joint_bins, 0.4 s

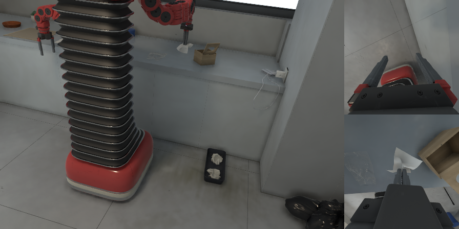R joints 60 33 -33 1 7 -33 16, 644 -278 765, -4 -1 -100, -18 -98 2, 2. L joints 95 12 -28 20 -51 -40 -13, 291 617 650, 1 0 -100, 95 -31 1, 80. Torso joints 508. Camera -1217 -635 1290, 84 18 -52, 26 -96 9

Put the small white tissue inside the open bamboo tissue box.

151 127 129 135 113 125 113 18 130 128 126 128 124 128 128 255 125
